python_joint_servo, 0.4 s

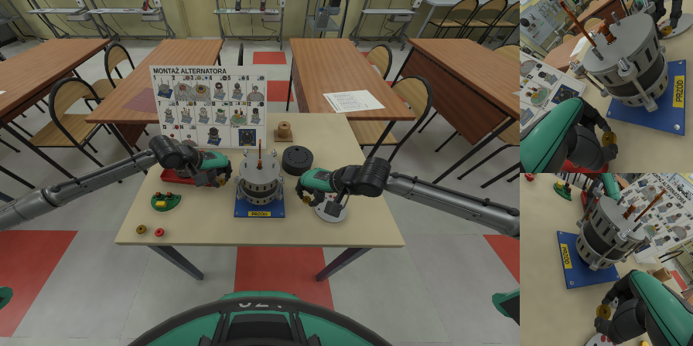R joints 40 65 -64 124 51 -46 15, 395 -141 874, 0 0 -100, 71 70 0, 10, tips 16 29 124, 15 63 126, 6 44 64, -10 42 57, -22 41 52. L joints 48 54 -65 109 59 -49 6, 462 121 875, -1 -1 -100, -70 72 0, 9, tips 15 -29 124, 15 -62 125, 6 -44 64, -10 -42 56, -22 -40 51. Torso joints 315. Base. Head 0 48. Camera 104 0 1365, 63 0 -78, 0 -100 0
right.servo_j([0.705, 1.141, -1.112, 2.159, 0.890, -0.804, 0.262])
right.gripper.move(0.010)
right.move_thumb(0.016, 0.029, 0.124)
right.move_index(0.015, 0.063, 0.126)
right.move_middle(0.006, 0.044, 0.064)
right.move_ring(-0.010, 0.042, 0.057)
right.move_little(-0.022, 0.041, 0.052)
left.servo_j([0.841, 0.943, -1.135, 1.900, 1.034, -0.849, 0.098])
left.gripper.move(0.009)
left.move_thumb(0.015, -0.029, 0.124)
left.move_index(0.015, -0.062, 0.125)
left.move_middle(0.006, -0.044, 0.064)
left.move_ring(-0.010, -0.042, 0.056)
left.move_little(-0.022, -0.040, 0.051)
torso.move(0.315)
base.move(0.000, 0.000, 0.000)
head.move(-0.002, 0.837)

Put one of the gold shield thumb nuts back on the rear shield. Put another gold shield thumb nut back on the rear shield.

right.servo_j([0.811, 1.161, -1.082, 2.180, 1.157, -0.868, 0.005])
right.gripper.move(0.000)
right.move_thumb(0.016, 0.036, 0.122)
right.move_index(0.016, 0.056, 0.124)
right.move_middle(0.006, 0.045, 0.064)
right.move_ring(-0.010, 0.043, 0.056)
right.move_little(-0.021, 0.042, 0.051)
left.servo_j([0.892, 0.972, -1.070, 2.014, 0.995, -0.987, 0.292])
left.gripper.move(0.000)
left.move_thumb(0.017, -0.046, 0.119)
left.move_index(0.018, -0.047, 0.120)
left.move_middle(0.006, -0.045, 0.063)
left.move_ring(-0.011, -0.043, 0.055)
left.move_little(-0.021, -0.040, 0.051)
